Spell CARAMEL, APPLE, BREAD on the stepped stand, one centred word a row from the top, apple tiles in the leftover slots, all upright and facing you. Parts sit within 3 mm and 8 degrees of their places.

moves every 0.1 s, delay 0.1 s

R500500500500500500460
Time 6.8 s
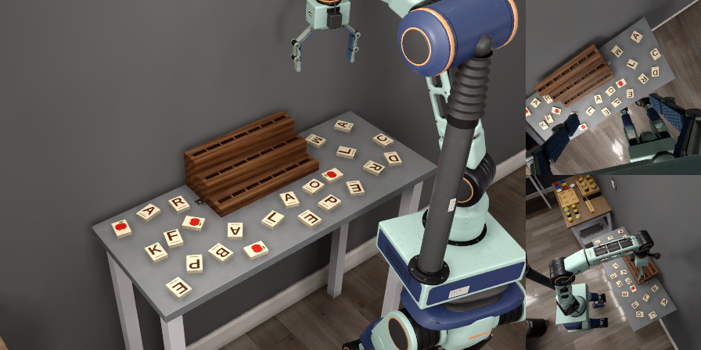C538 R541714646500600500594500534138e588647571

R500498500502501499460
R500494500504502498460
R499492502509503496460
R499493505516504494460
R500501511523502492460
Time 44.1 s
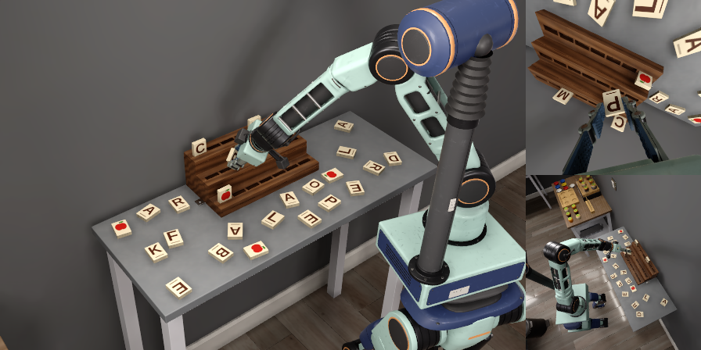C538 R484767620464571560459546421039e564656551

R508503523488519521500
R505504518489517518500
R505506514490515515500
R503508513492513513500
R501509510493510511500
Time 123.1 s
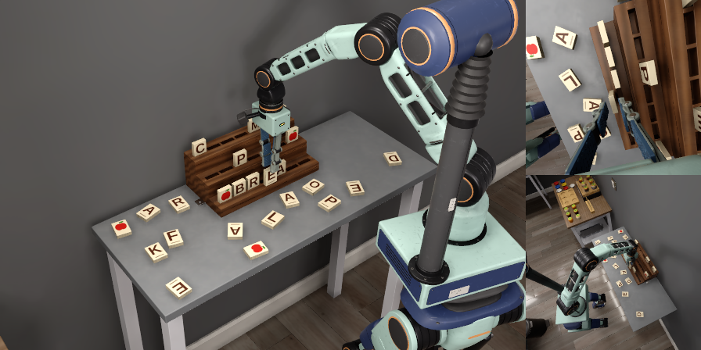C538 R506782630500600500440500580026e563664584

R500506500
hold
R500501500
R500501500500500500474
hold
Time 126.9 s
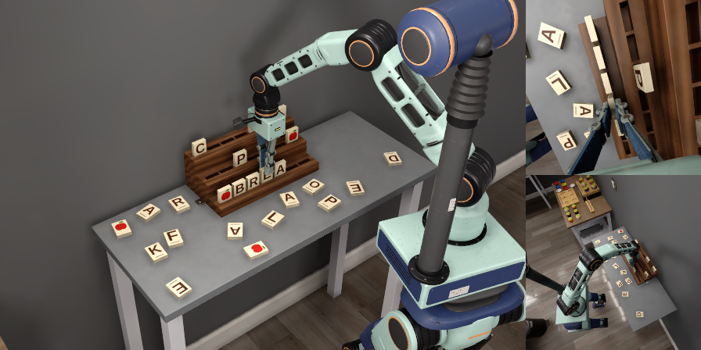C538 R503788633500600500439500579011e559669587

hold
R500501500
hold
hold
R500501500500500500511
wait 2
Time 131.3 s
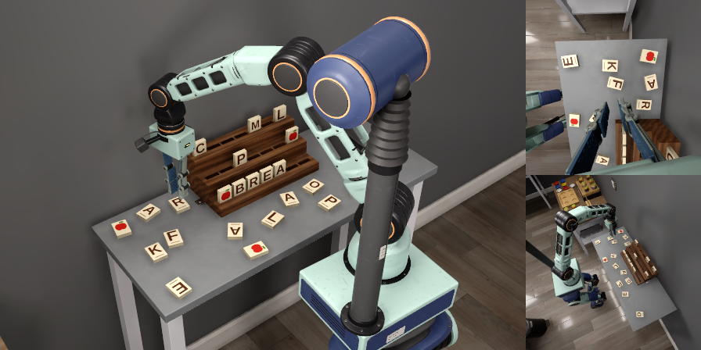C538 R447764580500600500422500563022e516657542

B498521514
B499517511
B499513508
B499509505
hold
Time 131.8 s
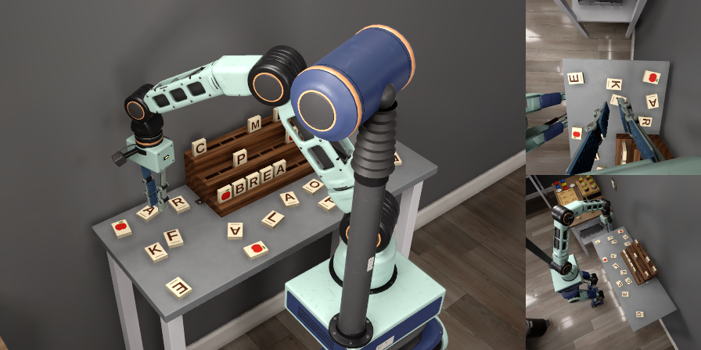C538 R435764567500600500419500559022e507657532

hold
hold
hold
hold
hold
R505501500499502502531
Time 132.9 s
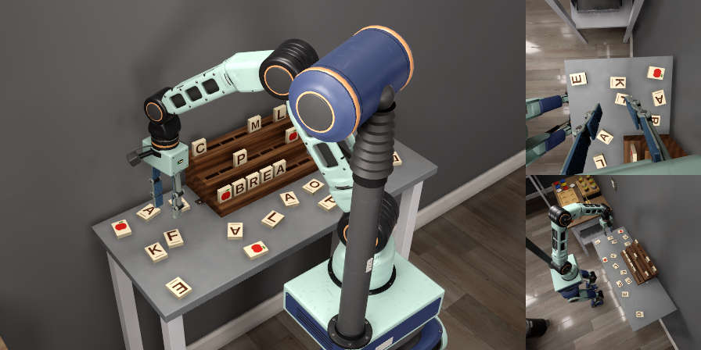C538 R444767567493600496424497565053e514653532

R554518502495507505500
R554519502496506505500
R554520502496506504500
R554520502495507504500
R552521502494507504500
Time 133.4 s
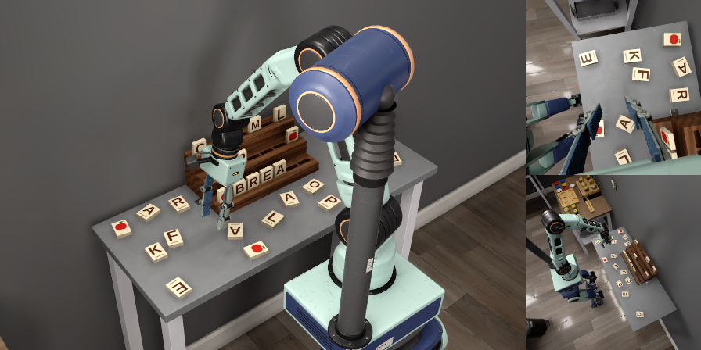C538 R470776568482598490433496574053e530647534

R550523502494507504500
R542523502494507505500
R532521501494507504500
R519518501496505502500e499507519
R506514500
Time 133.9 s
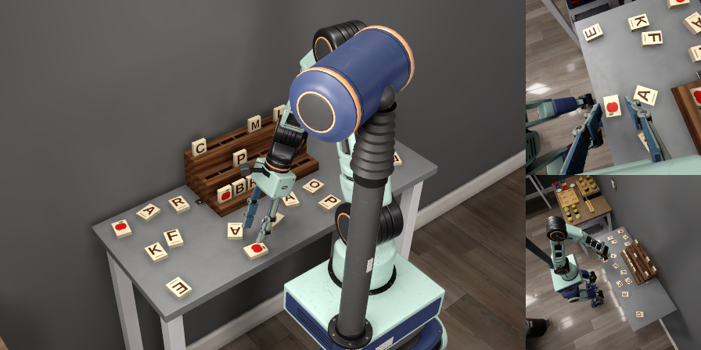C538 R497789569470594482445499584053e538648543

R501508499
hold
R500500500500500500500
hold
hold
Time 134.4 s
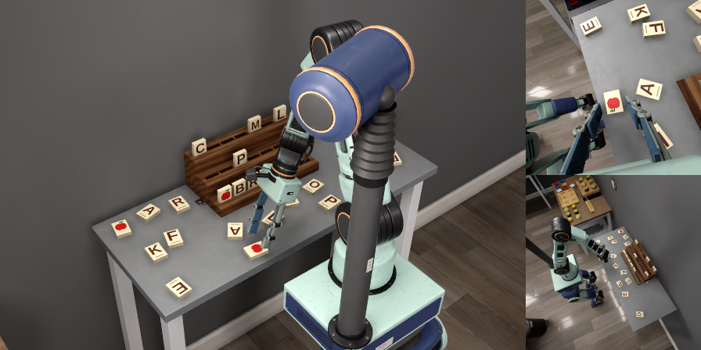C538 R499793569470593481447500585053e537649547

hold
hold
R501506500500503500500
R502513499500505500500
R501516499
R500515500
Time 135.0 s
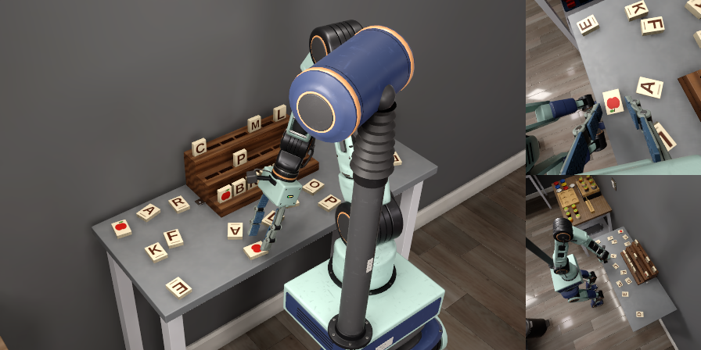C538 R499796569469593482450500587053e536651549

R500512500
R500507500
R500503501
hold
R500500500
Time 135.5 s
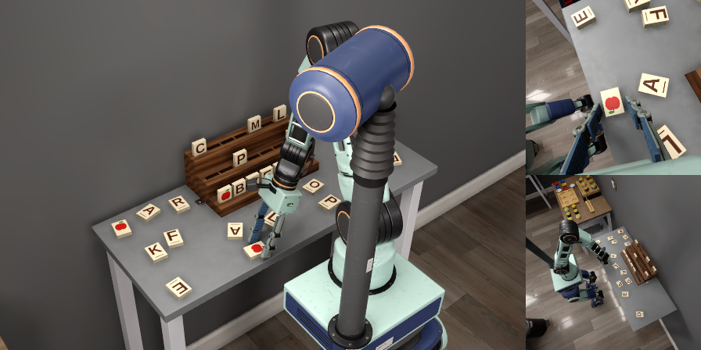C538 R499801569469593482450500587053e535654555

R500500500501500500477
hold
hold
hold
hold
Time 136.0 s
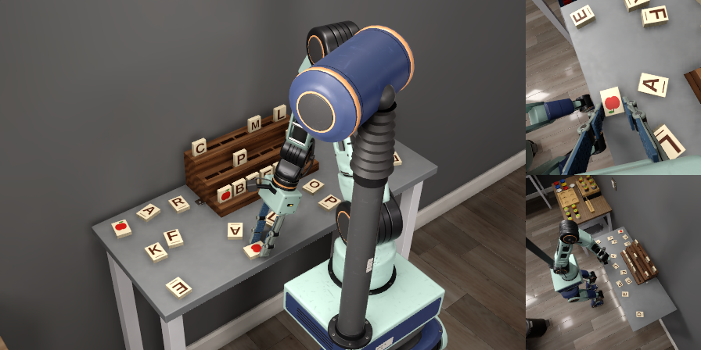C538 R499801569469593483450499587040e535654555

hold
hold
hold
R500494499
R500487500499502500500
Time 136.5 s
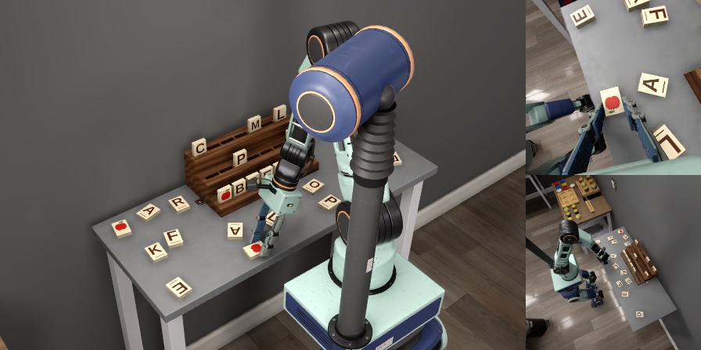C538 R499801569469593483450499587039e535654555

R503481505499509500500
R505479510498519499500
R508482514496531500500
R509487518494540501500
R511490522493544503500
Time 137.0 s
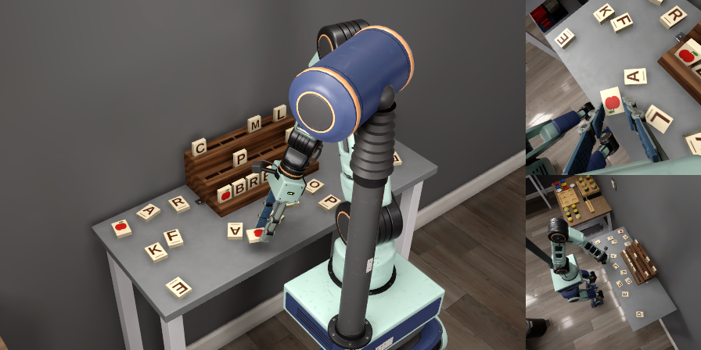C538 R502792574464593491485504599039e540648545

R512491523493544504500
R512492526492543505500
R513492527491542507500
R514492531490542509500
R516492533490541511500
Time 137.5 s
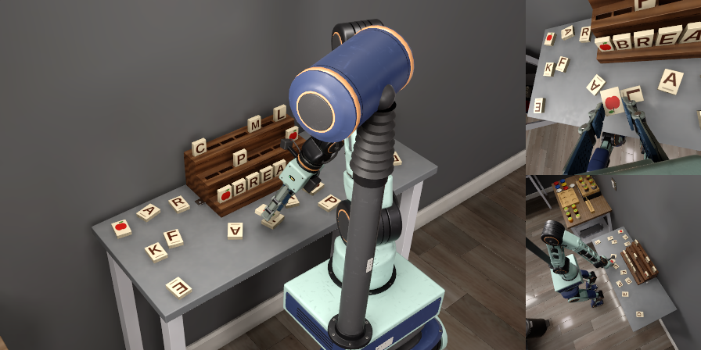C538 R509787588455589510561522576039e545646542

R516493535490541512500
R517494536489541514500e503504511
R516494537488539516500
R516494538488538517500
R517495537488536518500
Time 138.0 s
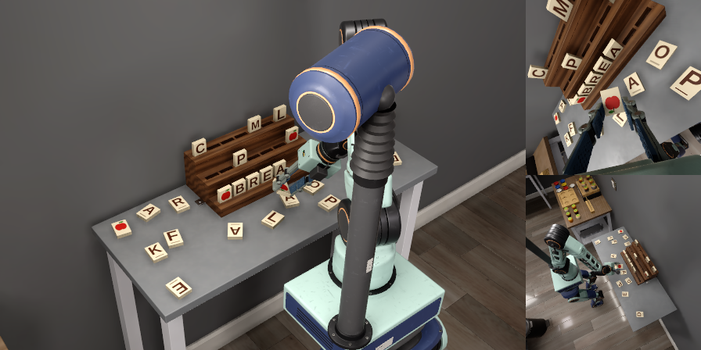C538 R518783607448580530585552508039e548648548

R517495537488536519500
R516496536487535521500
R515496536486535523500
R515497534486533525500
R514499533486533526500
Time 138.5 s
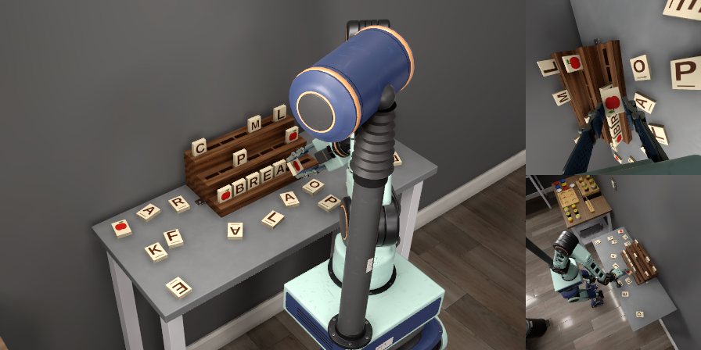C538 R527781627444568547543572446039e552653558

R513500531485532528500
R512500528485531530500
R511501525485530532500
R509502522485528532500
R507504519485526533500
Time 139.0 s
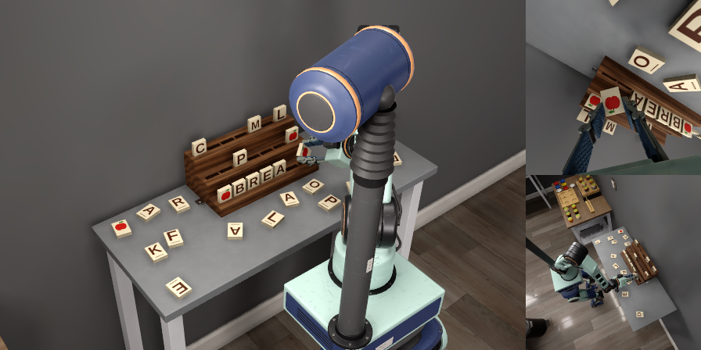C538 R533781642442552563465554424039e559662570

R506504517485524534500
R505506514487520531500
R503507511490515526500
R500509507494509516500
R499510504497504507500
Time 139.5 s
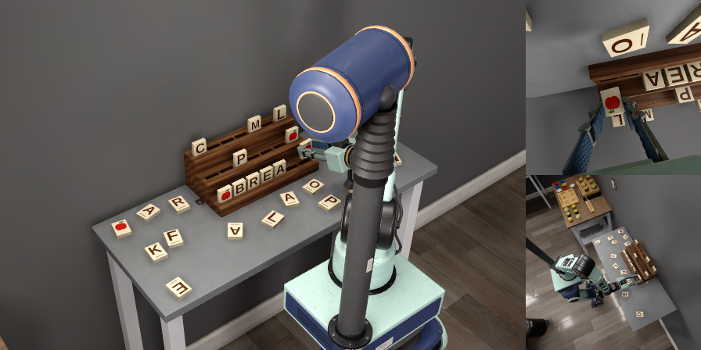C538 R536784650443536574422504438039e569673580

R498507502499501502500
hold
hold
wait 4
R500501499
R499502499499501499500
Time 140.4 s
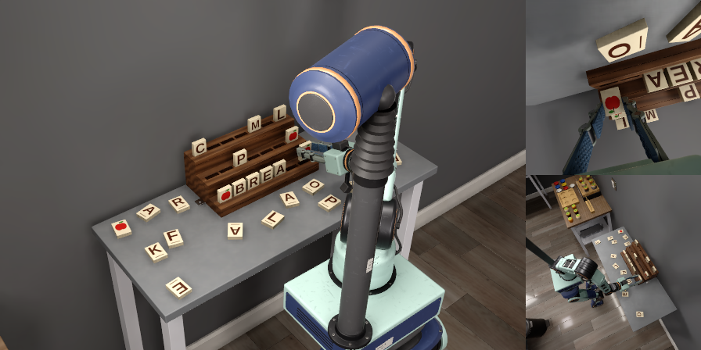C538 R535787651443535574420500439039e570676582

R499504499
R499505499
R500506499
R500505500
R500505500
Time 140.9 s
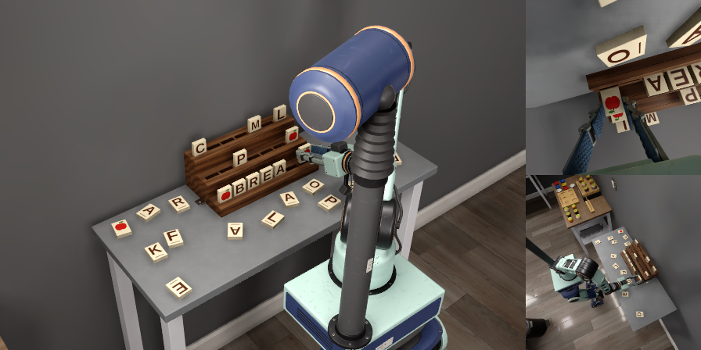C538 R535789651444536575420500440039e570677583

R501505500
R500506500
R500506500
R500505500
R500504500
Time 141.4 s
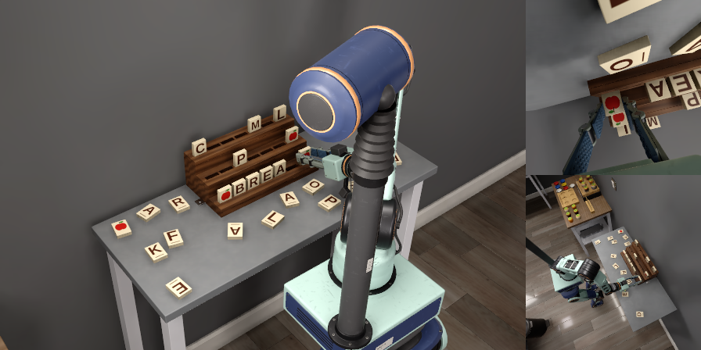C538 R535792651444536575420500440039e570680585

R500504500
hold
hold
R500501500500500500514
hold
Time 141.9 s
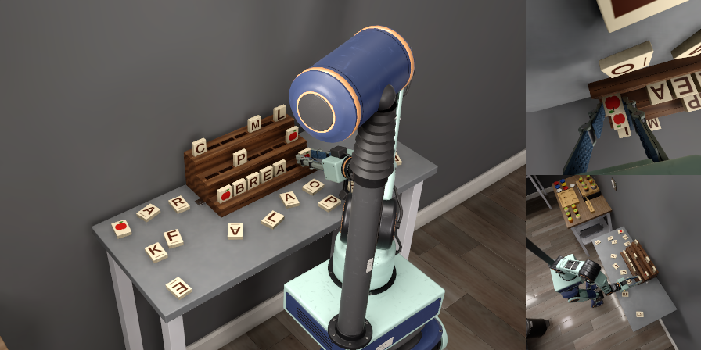C538 R535793651444536575420500440039e570681586

hold
hold
hold
hold
R503497496
R506494490500499499500
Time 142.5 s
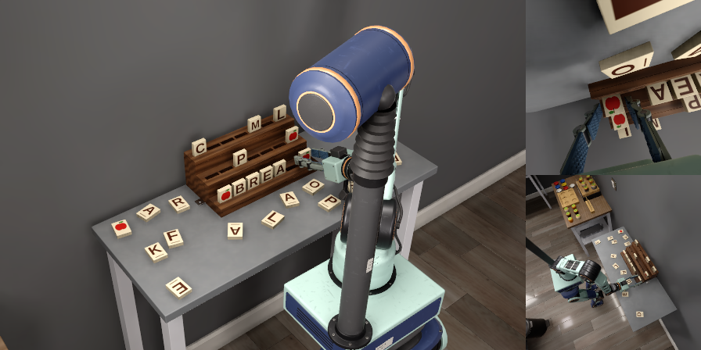C538 R535793651444536575420500440053e570681586

R509489482499496495500
R509486475498492491500
R502487471497485483500
R494490469496477476500
R486493468496473474500
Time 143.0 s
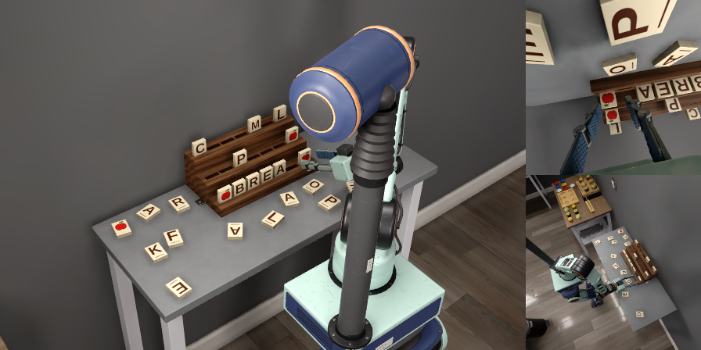C538 R538788640442546567429510431053e569670577

R483495466496471475500
R479497464495469478500
R476499464495468480500
R475501464495468482500
R474502465495467485500
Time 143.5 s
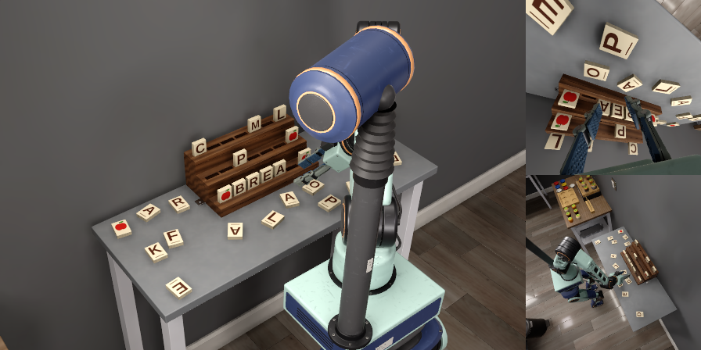C538 R530785623441574533477524406053e556655561

R475504468494465487500
R475506471493464489500
R478507476491463492500
R481508480490463495500
R486510487491468497500
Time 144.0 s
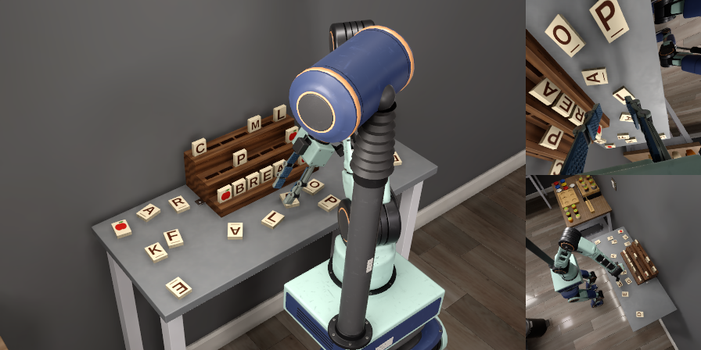C538 R515787605456589486549510414053e544656561

R490510491492474499500
R494510495495484500500
R497511498498493500500
R499507499
hold
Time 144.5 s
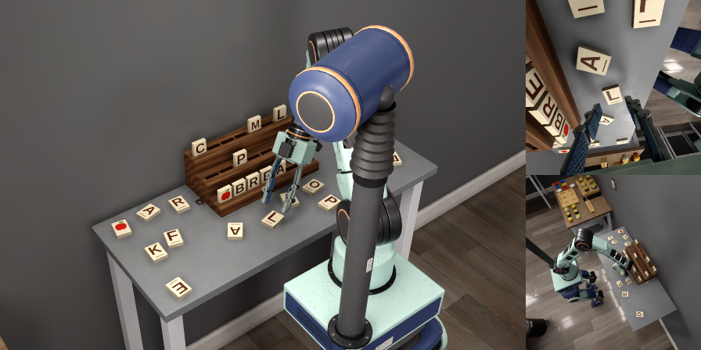C538 R510793600470587460580499440053e536665572

R500500500500500501500
hold
hold
hold
hold
R501506500
